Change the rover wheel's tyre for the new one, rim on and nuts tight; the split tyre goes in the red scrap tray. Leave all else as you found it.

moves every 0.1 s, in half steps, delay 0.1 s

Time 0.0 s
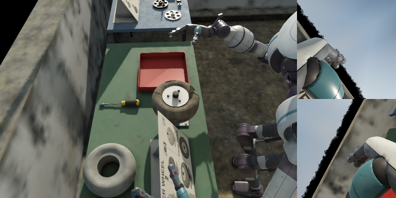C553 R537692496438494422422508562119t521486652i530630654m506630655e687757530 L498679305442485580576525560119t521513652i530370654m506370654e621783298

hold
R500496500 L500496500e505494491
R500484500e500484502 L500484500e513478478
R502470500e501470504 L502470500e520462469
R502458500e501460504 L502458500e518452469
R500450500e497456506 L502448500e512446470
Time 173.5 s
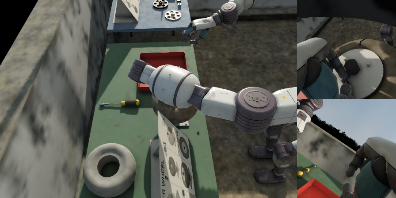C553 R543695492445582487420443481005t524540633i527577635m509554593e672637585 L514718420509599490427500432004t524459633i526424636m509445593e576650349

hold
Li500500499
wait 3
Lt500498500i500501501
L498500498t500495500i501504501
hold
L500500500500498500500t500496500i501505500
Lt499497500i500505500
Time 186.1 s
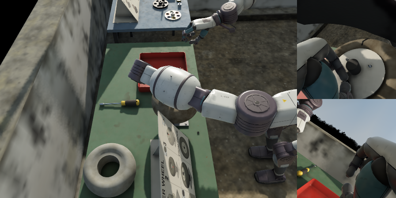C553 R543696492445582487420443481005t524540633i527577635m509554593e672637585 L514717420509599489431499428000t524455633i527431635m509446587e577652347

L496502490502396502500t501493498i501505498m500500497e539494357
L498502492504402502500e541484371
L500502492504410502500t500493497i501507496m500499498e539464391
L500502494504420502500e532452417
L502502494504434502500t501492496i502508495m500499498
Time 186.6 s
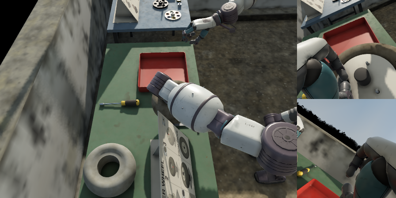C553 R543695492445582487420443481005t524540633i527577635m509554593e672637585 L513717419514599501522498402000t524454633i527430636m509445584e585647315

L500502496502442502500e521446459
L500502496502444502500t501491496i502509495m500500497
L502502498502446502500
L502502498500450502500e506432500
L502502498500454500500
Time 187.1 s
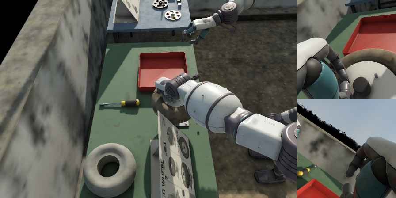C553 R543695491445582487420443481005t524540633i527577635m509554593e672638585 L514717418510599509569500428000t525455633i528431635m509445580e589632306

L504502498500454500500t501490495m500499498e504488496
L502502498500460500500e502520492
L500502500500476502500
hold
hold
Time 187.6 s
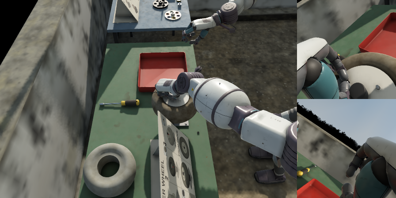C553 R543695491445582487420443481005t524540633i527577635m509554593e672637585 L514717418506599513588500453000t524454633i528430636m509444578e590627305

hold
Lt501494497i501506497
L500502502498504500500t500499499i500502499
L500502502498522500500t500501500i500499500e498488506
L498502502500540498500
L498502502500546500500t500502500i500499500
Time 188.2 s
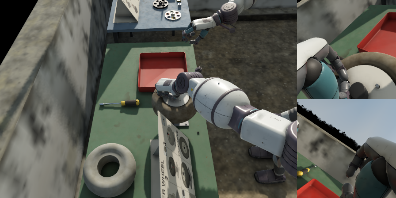C553 R543695492445582487420443481005t524540633i527577635m509554593e672637585 L514717418507599511585500447000t524455633i528430635m509444578e590626305

L496502502500548500500t500502500i500498500
L496502502500552498500t500503500i500497500e498578496
L496502502502556498500t500502500m500500501
L498502500502558498500t500501500i499498500m500501506
L498500504500562500500m500502508
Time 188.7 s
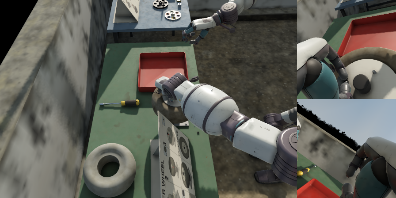C553 R543696492445582487420443481005t524540633i527577635m509554593e672638585 L514718419512599506551500414002t524458633i528427635m509444578e589640306

L500502506500572498500t500499500m500502509e475544561
L500500506500580498500m500500507
L500500506498590498500m500500505
L502504506498600498500m500500504e459514629
L504502508498604498500
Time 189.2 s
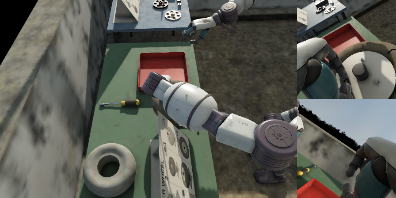C553 R543695492445582487420443481005t524540633i527577635m509554593e672637585 L513717419512599499492500400001t524457633i527426635m509446589e582652323

L506500506496606498500e468492653
L506500506496580498500
L502498504494536498500
hold
L500500496
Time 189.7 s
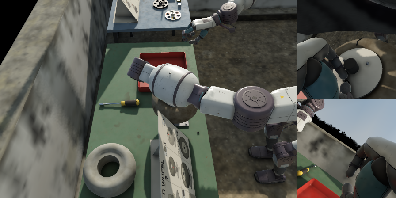C553 R543696492445582487420443481005t524540633i527577635m509554593e672637585 L514717421508599490420500439000t524457633i527426635m509446592e576652352

hold
hold
hold
Lt500498500i500502500
L502500500t500496500i501505500
